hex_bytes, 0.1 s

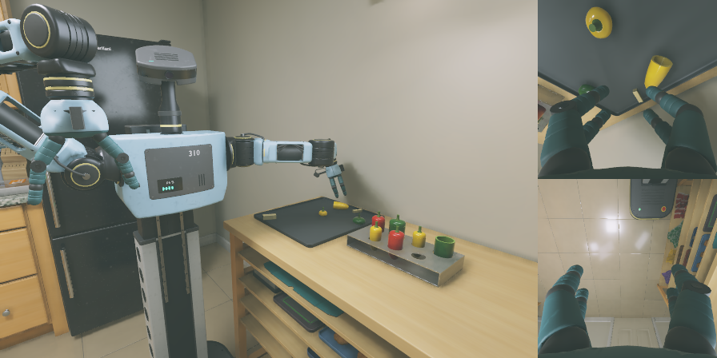R -295 111 435, 0 100 0, 80 0 60, 112, tips 19 -66 131, 19 66 131, -19 66 131, -19 -66 131. L 327 365 1243, 32 94 -14, 21 8 97, 47, tips 19 32 131, 19 -31 131, -19 -32 131, -19 31 131. Base. Camera 1330, 0 23 97, 100 1 0

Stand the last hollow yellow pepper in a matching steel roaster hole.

80080080080080080000080080080080080080080080080080080080087F8968267FB81384C941800800800800800800800800800800800800800800800
